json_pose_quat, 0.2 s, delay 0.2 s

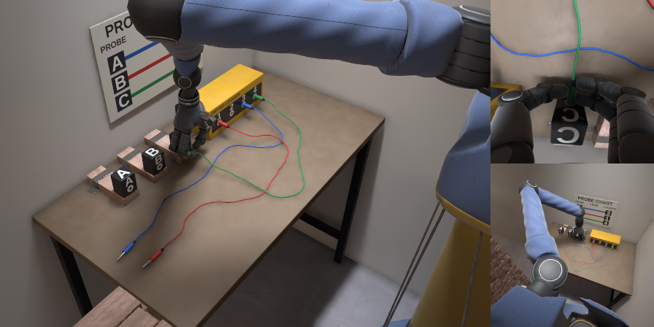R 218 -874 45, 1 1 -100, 99 14 1, 10, tips 0 -17 158, 15 15 159, -15 15 160. Base. Camera 962 -31 979, -57 -49 -66, -66 75 1
{"arm": {"position": [0.218, -0.874, 0.045], "rotation": [0.003, 0.655, 0.755, 0.007], "gripper": 0.010, "thumb": [0.000, -0.017, 0.158], "index": [0.015, 0.015, 0.159], "middle": [-0.015, 0.015, 0.160]}, "base": [0.000, 0.000, 0.000]}

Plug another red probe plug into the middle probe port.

{"arm": {"position": [0.218, -0.873, 0.047], "rotation": [0.002, 0.656, 0.755, 0.007], "gripper": 0.025, "thumb": [0.000, -0.024, 0.158], "index": [0.015, 0.023, 0.160], "middle": [-0.015, 0.022, 0.160]}}
